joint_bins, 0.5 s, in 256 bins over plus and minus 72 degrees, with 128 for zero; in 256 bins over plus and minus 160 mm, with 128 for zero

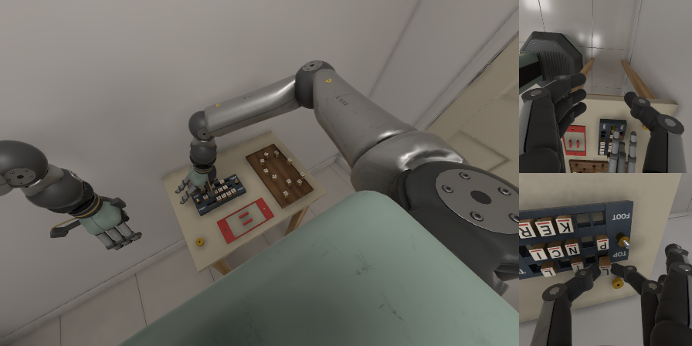R joints 83 25 -105 96 -58 -12 68, 538 -40 864, 15 21 -97, -2 98 20, 11, tips 0 -15 144, 23 83 143, 0 13 146, -23 83 143. L joints 103 40 -115 114 -71 2 -18, 471 200 948, 0 0 -100, 100 0 0, 52, tips 0 35 145, 23 -34 147, 0 -34 147, -23 -34 147. Torso joints 785. Base. Head -31 56. Camera 117 -37 1500, 48 -29 -83, -52 -85 0

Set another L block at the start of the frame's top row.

127 128 128 126 129 127 127 0 128 128 128 128 128 128 128 128 128 128 128 128 128 128 128 128 128 128 128 104 128 128 128 128 128 128 128 128 128 128 128 128 128 128 128 128 128 128
